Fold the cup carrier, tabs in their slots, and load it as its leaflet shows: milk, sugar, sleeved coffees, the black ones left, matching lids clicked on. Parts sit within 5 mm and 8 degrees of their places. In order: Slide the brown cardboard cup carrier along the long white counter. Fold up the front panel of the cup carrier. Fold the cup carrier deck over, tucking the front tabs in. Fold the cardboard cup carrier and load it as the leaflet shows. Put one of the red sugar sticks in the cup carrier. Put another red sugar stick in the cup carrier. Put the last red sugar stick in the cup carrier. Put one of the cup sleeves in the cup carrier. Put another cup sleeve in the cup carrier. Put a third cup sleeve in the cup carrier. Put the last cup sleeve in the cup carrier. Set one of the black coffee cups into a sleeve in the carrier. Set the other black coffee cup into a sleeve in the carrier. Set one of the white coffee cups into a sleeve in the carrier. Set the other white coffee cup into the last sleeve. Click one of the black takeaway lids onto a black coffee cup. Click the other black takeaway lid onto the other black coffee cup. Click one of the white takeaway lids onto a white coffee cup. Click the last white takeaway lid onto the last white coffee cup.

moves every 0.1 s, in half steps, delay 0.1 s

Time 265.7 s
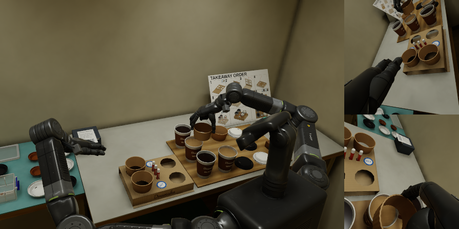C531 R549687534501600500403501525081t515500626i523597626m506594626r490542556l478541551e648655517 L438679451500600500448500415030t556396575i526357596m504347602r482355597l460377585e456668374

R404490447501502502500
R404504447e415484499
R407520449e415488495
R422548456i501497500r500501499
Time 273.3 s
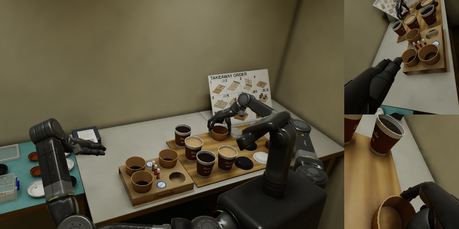C531 R582720584500600500403500523086t515496625i523595627m506598626r490540566l479539559e650674518 L438679451500600500448500415030t556396575i526357596m504347602r482355597l460377585e455668374

Rt500501501i500505500m500501500
Rt500505501i500502501m500502500r500500498l500501498
Rt500512502i500499501m500499500r500500497l501500497
Rt500510501i500496501l501501497
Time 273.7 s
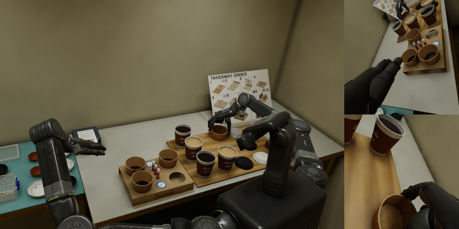C531 R582720584500600500403500523083t515499625i524599626m506596626r490540565l479539558e650674518 L438679451500600500448500415030t556396575i526357596m504347602r482355597l460377585e455668374

Ri500494501m500495500r500500497l501501497
Ri499493501r500500497
Rm500495500r500500497l500500498
Rt500508501r500500497l500500498
R501492497
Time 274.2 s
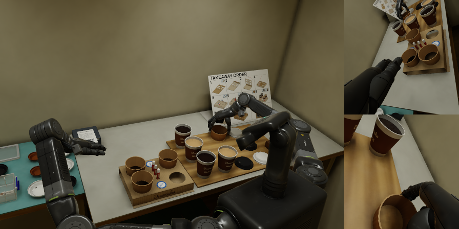C531 R582720584500600500403500523080t515501625i523596626m506594626r491540561l479540555e650674518 L438679451500600500448500415030t556396575i526357596m504347602r482355597l460377585e455668374

R501480497t500509500i500497500r500501497l500501498
R502466499
R502454499
R501458497i500495501m500494500r499501498l500501499
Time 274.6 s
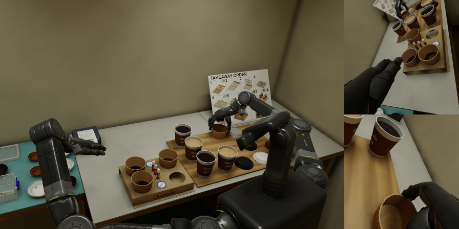C531 R582717584500600500403500523078t515502625i523596626m506594626r491541558l479541552e650673518 L438679451500600500448500415030t556396575i526357596m504347602r482355597l460377585e455668374

R501474497t500509501i500494501m500493500
hold
Rt500510500r500502499
hold
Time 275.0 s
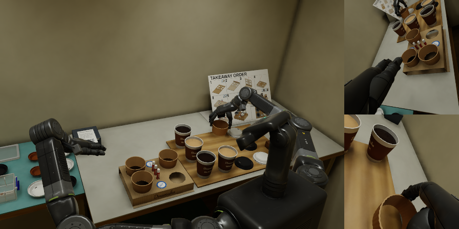C531 R582711584500600500403500523078t515501625i524595626m506593626r490542556l478542551e649671518 L438679451500600500448500415030t556396575i526357596m504347602r482355597l460377585e455668374

R499496498
R499480496
R498458494
R492434484
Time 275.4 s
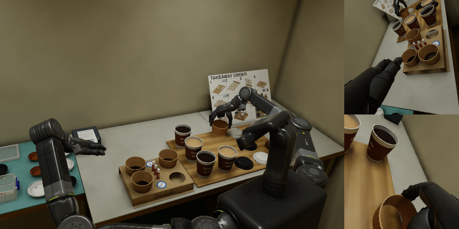C531 R582711584500600500403500523077t515502624i524595626m506593626r490543556l478542551e649670518 L438679451500600500448500415030t556396575i526357596m504347602r482355597l460377585e455668374

R482424468e505464496
R467424444500502500500
R455432423
R446452409
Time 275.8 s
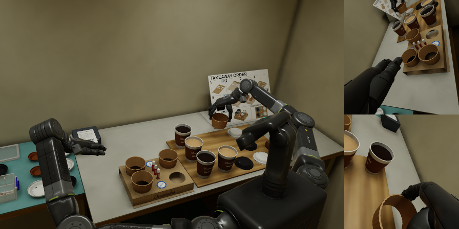C531 R578697578500600500403499523077t515502624i524595626m506593626r490543556l478542551e651664517 L438679451500600500447500415030t556396575i526357596m504347602r482355597l460377585e455668374

R441468402
R441480400e507484495
R438484399500502500500e497482499
R438488399t502510501e491478499
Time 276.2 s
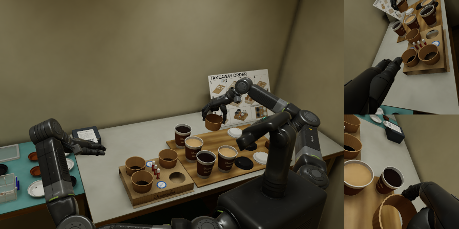C531 R566689559500600500403500524077t515502624i524595626m506593626r490543556l478542551e654661516 L438679451500600500448500415030t556396575i526357596m504347602r482355597l460377585e455668374

R438492399e480484503
R438484399e474480503
R440490398e462480505
R439486401498502501500
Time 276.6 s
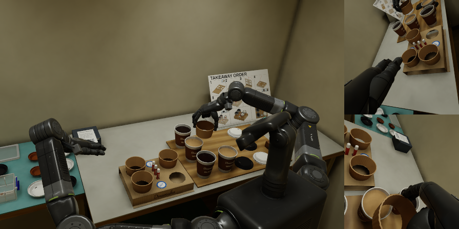C531 R553687539500600501403500525077t516502625i524595626m506593626r490543556l478542551e651657516 L438679451500600500448500415030t556396575i526357596m504347602r482355597l460377585e455668374

R438486399t499510500
R440488398
R440490398
R441502400e431474497
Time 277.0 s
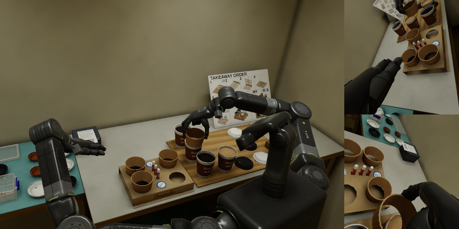C531 R540685518500600500403500526077t516502624i524595626m506593626r490543556l478542551e641652517 L438679451500600500448500415030t556396575i526357596m504347602r482355597l460377585e455668374

R443518406500502500500e432474495
R451548418
R461570433
R475586456
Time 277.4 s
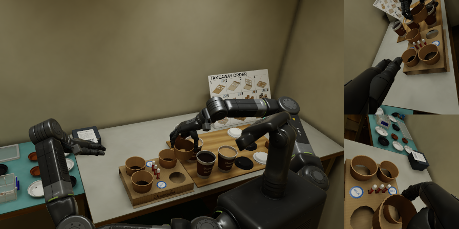C531 R528689499501600500404500526077t515502624i524595626m506593626r490543556l478542551e627648516 L438679451500600500448500415030t556396575i526357596m504347602r482355597l460377585e455668374

R487584475
R498568490
R502548495e492518503
R504524499501502502500e496510501
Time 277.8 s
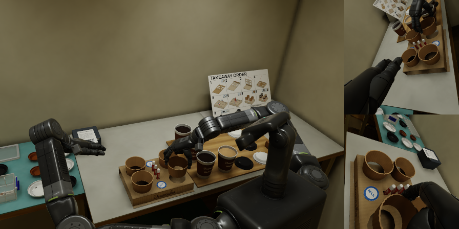C531 R524706493501600500404501526077t515502624i524595626m506593626r490543556l478542551e621655518 L438679451500600500447500415030t556396575i526357596m504347602r482355597l460377585e455668374

Re498504501
hold
hold
hold
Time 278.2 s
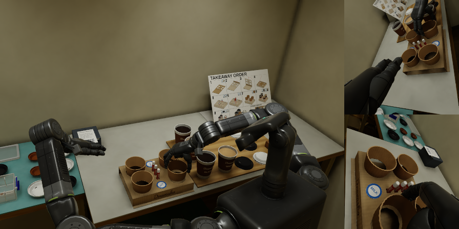C531 R524709493500600500404500527077t515502624i524595626m506593626r490543556l478542551e621656518 L438679451500600500448500415030t556396575i526357596m504347602r482355597l460377585e455668374

hold
R504504501
R506510500
R506514500
R504512501
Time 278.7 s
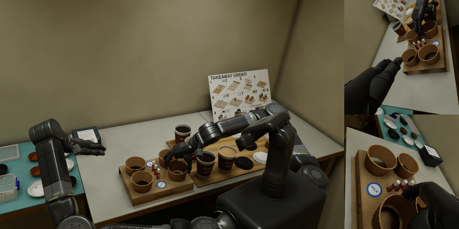C531 R524711493500600500404500527077t515502624i524595626m506593626r490543556l478542551e621657518 L438679451500600500448500415030t556396575i526357596m504347602r482355597l460377585e455668374

R502508499
R502504499t500507501i500497500m500496500
Rt500502500i500499500m500499500
Rt500499500i500501500m500501500
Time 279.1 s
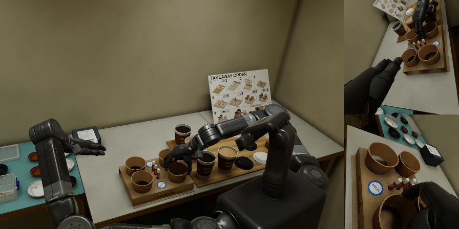C531 R524713493500600500404500527078t515501624i524595626m506593626r490543556l478542551e621658518 L438679451500600500447500415030t556396575i526357596m504347602r482355597l460377585e455668374

Rt500499500i500502500m500501500
Rt500499500i500502500m500502500
Rt500498500i500502500m500503500
Rt500493500i500505500m500506500r500499501l500499501
Rt500491500i500506499m500507500r500499502l500500503
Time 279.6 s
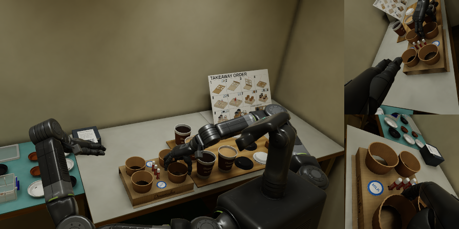C531 R524713493500600500404500527083t515499624i524598626m506596626r490543556l478542551e621658518 L438679451500600500447500415030t556396575i526357596m504347602r482355597l460377585e455668374

Ri500505499r500498506l500499504
Rr500499504
Rr500497504l501498505
Ri500498501r500498504l501498503
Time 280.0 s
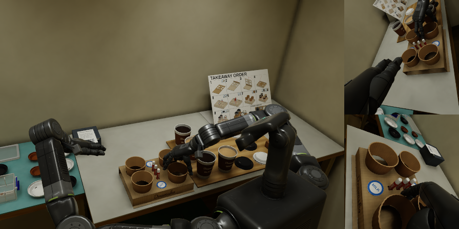C531 R524713493500600500404500527096t515490624i524605625m506603626r490541561l478541555e621658518 L438679451500600500448500415030t556396575i526357596m504347602r482355597l460377585e455668374

Rl501499503
Ri500499500
Rr500501501l500500501
Rr500501501l500500501
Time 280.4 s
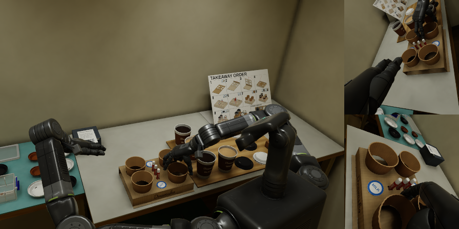C531 R524713493500600500404500527096t515490624i524603625m506603626r490539564l479539559e621658518 L438679451500600500448500415030t556396575i526357596m504347602r482355597l460377585e455668374

R504490501t500498500i500502500m500503500r500501501
R510478503
R522462509r500500501
R538454516500498500500
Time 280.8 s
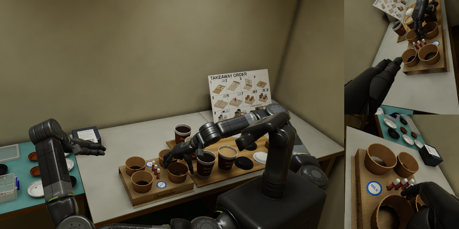C531 R525710493500600500404500527096t515489623i524605625m506605626r490540565l479539560e622657518 L438679451500600500448500415030t556396575i526357596m504347602r482355597l460377585e455668374

R554450525
R565452532500496500500e573482497
R572454535e585486495
R575458537500496500500e582496492
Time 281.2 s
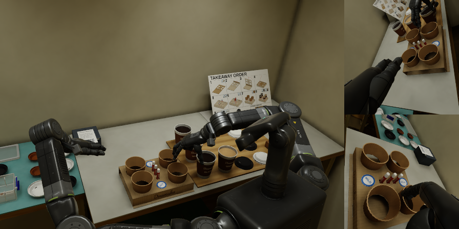C531 R536701499500600500403500525096t515488623i524605625m506606626r490540566l479539560e633654518 L438679451500600500448500415030t556396575i526357596m504347602r482355597l460377585e455668374

R574464535e579504490
R570472534e571504485
R556484526499498498500
R538500518
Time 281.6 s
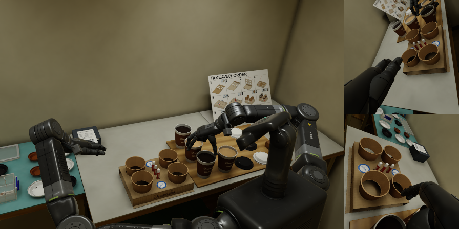C531 R550694506499600501403499524096t515488623i524605625m506606626r490540566l479539560e650654516 L438679451500600500448500415030t556396575i526357596m504347602r482355597l460377585e455668374

R523508511
R510506505500500500500
hold
hold
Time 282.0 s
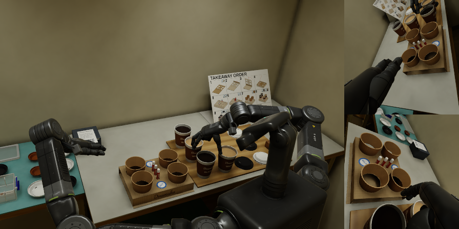C531 R554695508500600500403500523096t515488623i524605625m506606626r490540566l479539560e655655515 L438679451500600500448500415030t556396575i526357596m504347602r482355597l460377585e455668374

R504516501
R507534502
R507542502
R504536501
R502528499
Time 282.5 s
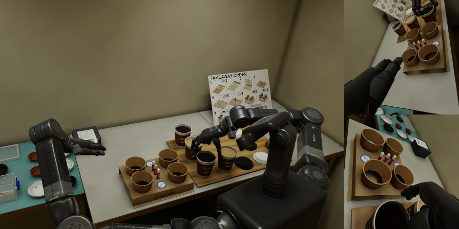C531 R554701508500600500403500523096t515488623i524605625m506606626r490540566l479539560e656658515 L438679451500600500447500415030t556396575i526357596m504347602r482355597l460377585e455668374

R502516499
R502506499
hold
hold
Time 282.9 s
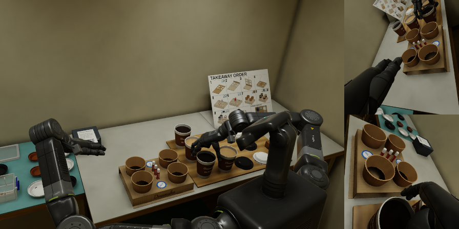C531 R555705508500600500403500523096t515488623i524605625m506606626r490540566l479539560e656660515 L438679451500600500448500415030t556396575i526357596m504347602r482355597l460377585e455668374

Rt500507502i500495501m500498500
Rt500512502i500490501m500492500
Rt500515501i500487501m500489500
Ri500489500m500489500
